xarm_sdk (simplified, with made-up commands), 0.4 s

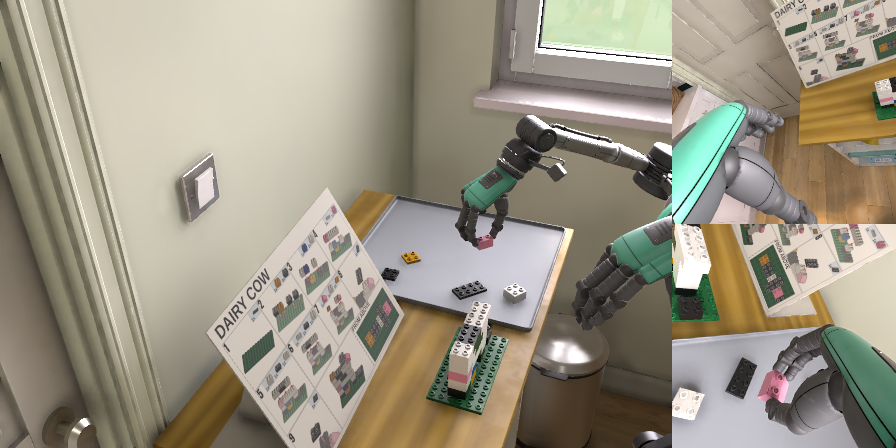R 415 -398 122, 1 -2 -100, 95 32 0, 27, tips 15 25 124, 24 67 125, 7 67 125, -10 42 56, -22 42 51. L 349 95 346, 0 0 -100, -100 0 0, 96, tips 15 12 123, 21 -106 124, 4 -106 125, -13 -107 122, -28 -104 102. Base. Camera 691 751 909, 1 -84 -54, -100 2 -5
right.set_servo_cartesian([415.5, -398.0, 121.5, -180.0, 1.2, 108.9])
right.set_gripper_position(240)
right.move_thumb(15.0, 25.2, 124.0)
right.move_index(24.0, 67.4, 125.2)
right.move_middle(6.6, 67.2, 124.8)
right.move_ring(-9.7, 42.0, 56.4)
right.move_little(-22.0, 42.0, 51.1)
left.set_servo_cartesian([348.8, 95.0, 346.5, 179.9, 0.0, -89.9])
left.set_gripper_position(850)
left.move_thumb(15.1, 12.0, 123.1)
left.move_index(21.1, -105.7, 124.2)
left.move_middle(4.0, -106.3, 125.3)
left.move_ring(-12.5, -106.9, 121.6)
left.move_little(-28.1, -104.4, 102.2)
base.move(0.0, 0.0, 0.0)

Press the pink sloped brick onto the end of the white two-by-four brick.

right.set_servo_cartesian([433.4, -340.8, 135.8, -180.1, 0.7, 90.8])
right.set_gripper_position(111)
right.move_thumb(15.9, 35.4, 121.6)
right.move_index(23.3, 62.1, 124.1)
right.move_middle(6.0, 62.6, 123.1)
right.move_ring(-9.7, 42.4, 56.0)
right.move_little(-21.8, 42.3, 50.7)
left.set_servo_cartesian([349.0, 95.0, 346.4, 179.9, 0.0, -89.9])
